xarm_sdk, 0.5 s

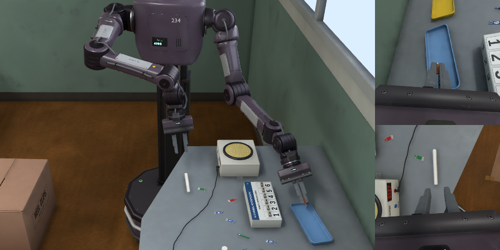R 501 91 116, 30 16 -94, 21 -97 -10, 25. L 681 532 57, 69 33 -64, 8 -92 -38, 4. Base. Camera 1860 205 1056, -85 -6 -52, -8 100 2
right.set_servo_cartesian([500.9, 91.5, 115.9, -173.9, -19.0, 10.3])
right.set_gripper_position(197)
left.set_servo_cartesian([680.5, 532.1, 57.4, -149.2, -41.4, -16.3])
left.set_gripper_position(29)
base.move(0.0, 0.0, 0.0)

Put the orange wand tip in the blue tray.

right.set_servo_cartesian([500.3, 90.9, 115.4, -173.9, -19.0, 10.3])
left.set_servo_cartesian([691.1, 539.2, 26.8, -149.3, -41.4, -15.9])
left.set_gripper_position(145)
